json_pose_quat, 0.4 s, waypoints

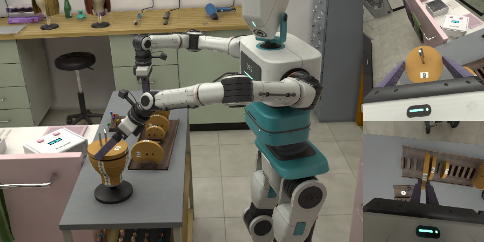R 481 -348 157, 1 0 -100, 32 95 0, 14. L 686 68 196, 60 -36 -71, -51 -86 0, 125. Base. Camera 725 1531 994, -18 -88 -45, -97 23 -6
{"right": {"position": [0.481, -0.348, 0.157], "rotation": [0.003, 0.165, 0.986, 0.002], "gripper": 0.014}, "left": {"position": [0.686, 0.068, 0.196], "rotation": [0.101, 0.893, -0.246, 0.364], "gripper": 0.125}, "base": [0.000, 0.000, 0.000]}

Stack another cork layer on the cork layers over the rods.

{"right": {"position": [0.483, -0.327, 0.233], "rotation": [-0.018, 0.198, 0.980, 0.017], "gripper": 0.000}, "left": {"position": [0.687, 0.068, 0.191], "gripper": 0.128}}
